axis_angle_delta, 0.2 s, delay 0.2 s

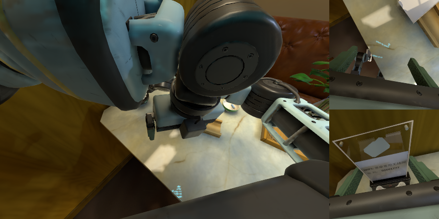R 696 31 132, 69 55 -47, 63 -78 1, 98. L 359 -71 208, 16 7 -98, 3 -100 -7, 110. Base. Head -12 49. Camera 225 -16 452, 65 -13 -75, -20 -98 0

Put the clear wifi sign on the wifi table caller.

right position: 0.2 6.0 -0.8; rotation: 0.55 -0.83 0.00 0.7; gripper: 8.8
left position: 0.0 0.0 0.0
base: 0.0 0.0 0.0
